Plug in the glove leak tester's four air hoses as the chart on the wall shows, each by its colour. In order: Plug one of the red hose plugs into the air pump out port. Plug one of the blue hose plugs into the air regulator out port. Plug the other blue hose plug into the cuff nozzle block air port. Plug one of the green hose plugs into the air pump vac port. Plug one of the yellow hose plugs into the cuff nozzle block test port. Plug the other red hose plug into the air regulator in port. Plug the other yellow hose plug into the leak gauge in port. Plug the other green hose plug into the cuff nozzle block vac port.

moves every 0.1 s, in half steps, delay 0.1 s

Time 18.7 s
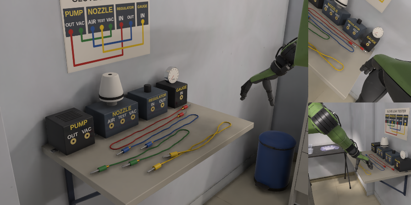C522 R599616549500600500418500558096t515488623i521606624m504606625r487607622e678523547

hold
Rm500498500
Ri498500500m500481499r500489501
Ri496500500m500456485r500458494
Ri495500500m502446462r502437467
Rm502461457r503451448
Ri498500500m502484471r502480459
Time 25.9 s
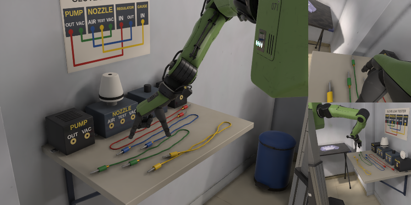C522 R495616480500600500400500491072t515488623i515606624m506543574r490540566e556524529

B500500462
B500500474
B500500487
R498498498
hold
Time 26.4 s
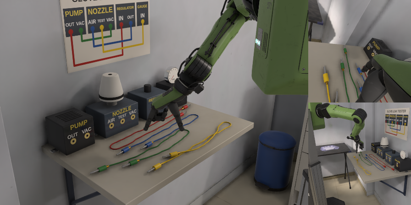C522 R505616490500600500400500504072t515488623i515606624m506544574r490540566e572524531

hold
hold
hold
R496504521506504501500t500505501i500496501
R489508543512508501500t500512502i500489502
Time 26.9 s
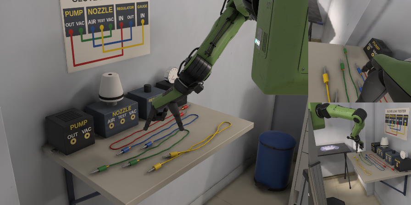C522 R505616490500600500400500504072t515488623i515605624m506543574r490540566e572524531

R483510570520512502500t500513501i500487501
R480508591528514501500t500511498i500487495
R481504607536518502500t500510492i500489489
R484498614540520500500t500512485i501488483
R495494619542524497500t501510485i501490488
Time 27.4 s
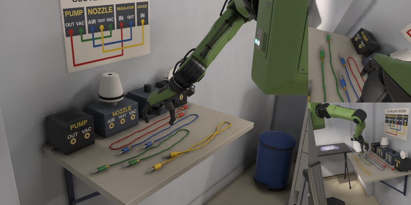C522 R500618509500598520401497514043t515506622i515585620m506544574r490540566e573525531

R503492620544526493500t501511490i501490494
R517498617543530489500t501511496i501490499
R531506615538532484500t501509498i501495499
R544518608528534483500t500502499i500497500
R553528601520532482500
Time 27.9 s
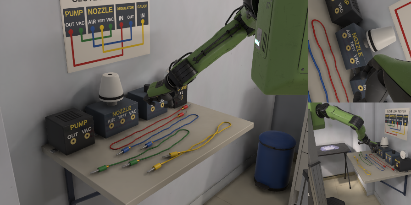C522 R504617541516585551407496536018t517524607i517569608m506543574r490540566e579537527

R560536590513528487500t500499500
R561540578507524491500
R555536562504518496500t500503499i501495498m500500499r500500499
R546532549500514498500t500503500i500499500m500500501r500501500
R534522537500510500500t500503499i500497499m500500499
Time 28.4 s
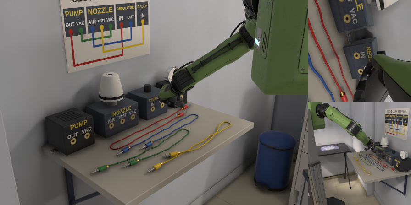C522 R519627562537576553417501556016t517524606i517567608m506543574r490540566e583546523

R525514523t500501501i499502501m500500501r500500501
R513506511500502500500i500501500
hold
hold
hold
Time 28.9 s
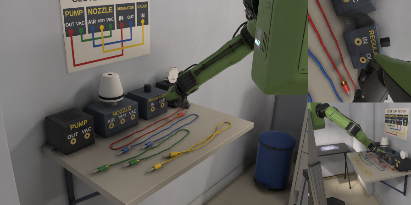C522 R525630568539577551420501560014t517527607i517567607m506543575r490540566e584546523

R505516506500504496500
R511534511497508492500
R513548511497510488500
R509544509497510488500
R505536506495508490500
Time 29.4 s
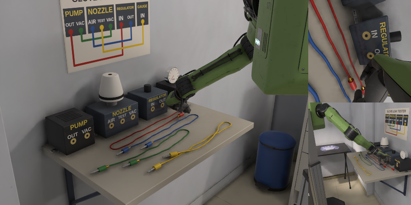C522 R527637570547575547424507564014t517527607i517567607m506543575r490540566e583554518

R500524502497504494500
R500512500
hold
Ri500501501
hold
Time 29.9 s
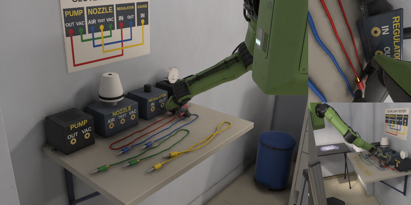C522 R528641570550574544426510567014t517527607i517567607m506543575r490540566e580561514

Rt500504500i500497501
Rt501505499i501495500
hold
Ri501494500
Rt500501500
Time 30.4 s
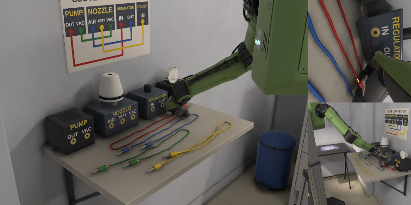C522 R527641570550574545426510566007t518531606i517564608m506543575r490540566e580561514

Rt500501500i501494499
Rt500502500i501494499
Rt500503500i501494499
Rt500503500i501494499
Rt500502499i501496498m500500499r500500499
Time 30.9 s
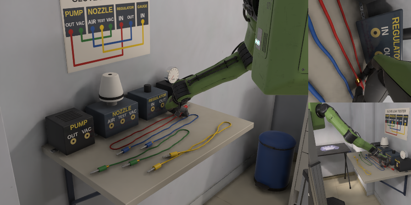C522 R527641570550574545426510566003t518533606i518560609m506543574r490540566e580561514

Rt501507496i502491495m500500497r500500497
Rt501511494i502487493m500500497
Rm500500497r500500497
Rm500500497r500500497
Ri503487493m500500497r500500497
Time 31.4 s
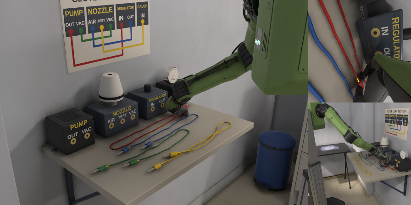C522 R527641570550574545426510566003t518534606i518560608m506543571r490540563e580561514

Rt501511494m500500497r500500497
hold
Rm500500497r500501497
R501502494
R498482484502496496500m500500497r500501498
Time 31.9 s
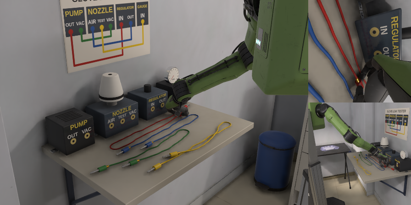C522 R527641570550574545426510567002t517535606i520559609m506543566r490541558e580561514

R490460467504488496500
R468448445503474492500m500501498r500501499
R447448423501464488500
R430460409496460484500
R421474406494458483500
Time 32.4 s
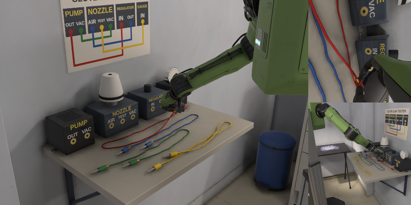C522 R518629556544570556414516548002t517534606i521559609m506544563r490542556e583556518

R417484406492456485500
R417488406492456485500
R418494408492456485500
R416496409495454487500
R414498409495454489500
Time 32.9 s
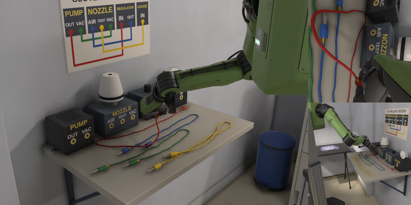C522 R496626533529569567405530511002t517534606i521559609m506544563r490542556e576572506

R414502409497454488500
R414504409497454488500
R414504411499454488500
R412504413499454488500
R412504413501454488500
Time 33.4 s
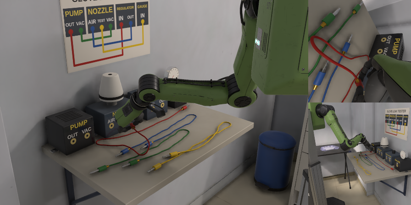C522 R473627510508568573412540472002t517534606i521559609m506544563r490542556e561587486

R410506415501454488500
R409508417501456490500
R407510424501458490500
R408510431503460490500
R416512449503466490500
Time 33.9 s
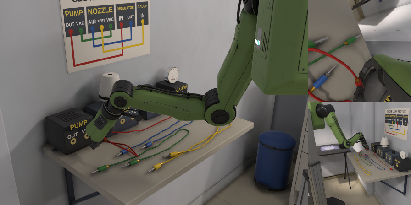C522 R451628493489568573431547445002t517534606i521559609m506544563r490542556e544590471

R430514465503474492500
R448514485502486496500
R464512498
hold
hold
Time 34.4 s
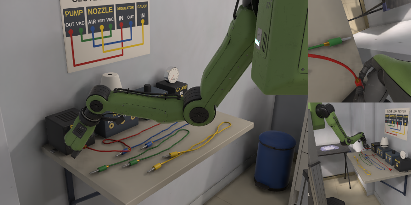C522 R436631487481567572443552437002t517534606i521559609m506544563r490542556e529587464

R500500498
hold
R500500500
R500500502
R501500506502500498500
R499500508
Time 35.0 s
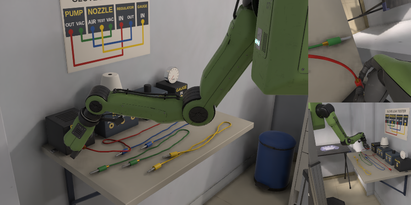C522 R436632488481567572442552437002t517534606i521559609m506544563r490542556e528586464

R497500508
R495500509502500500500
R493500509
R493500507502500498500
hold
